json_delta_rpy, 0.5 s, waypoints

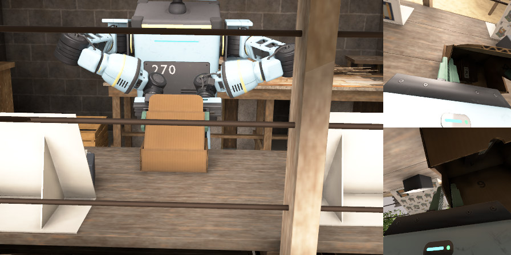R 490 -79 118, 86 -3 -52, 6 100 4, 20. L 491 105 120, 86 -2 -51, -4 -100 -2, 2. Base. Camera 1903 63 491, -97 0 -26, 0 100 1

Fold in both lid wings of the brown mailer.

{"right": {"position": {"x": -25.0, "y": -4.7, "z": 18.6}, "rotation": {"roll": 5.5, "pitch": 5.8, "yaw": 2.7}, "grip": 0.31}, "left": {"position": {"x": -0.7, "y": 0.3, "z": -3.6}, "rotation": {"roll": 0.2, "pitch": 1.6, "yaw": -0.1}, "grip": 0.00}, "base": {"forward": 0.0, "left": -0.1, "turn_left": 0.0}}
